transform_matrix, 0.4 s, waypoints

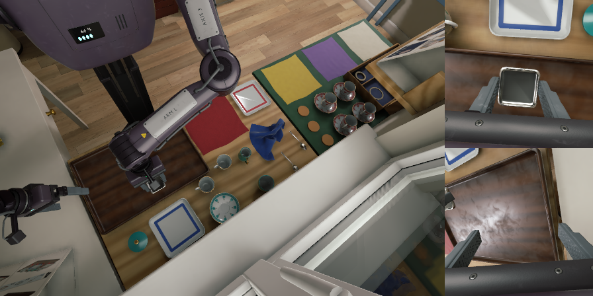R 338 -327 163, 7 42 -90, -15 -89 -43, 110. L 413 -89 104, 26 1 -97, 1 -100 -1, 55. Base. Camera 621 -41 886, -24 28 -93, 54 83 12
right matrix: 0.985 -0.153 0.074 0.338 -0.170 -0.892 0.420 -0.327 0.002 -0.426 -0.905 0.163; gripper: 0.110
left matrix: 0.966 0.009 0.260 0.413 0.007 -1.000 0.009 -0.089 0.260 -0.007 -0.966 0.104; gripper: 0.055
base: 0.000 0.000 0.000

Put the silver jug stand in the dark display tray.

right matrix: 0.985 -0.152 0.075 0.338 -0.170 -0.892 0.419 -0.327 0.003 -0.426 -0.905 0.163
left matrix: 0.965 0.001 0.263 0.391 0.001 -1.000 0.000 -0.147 0.263 0.000 -0.965 0.074; gripper: 0.040
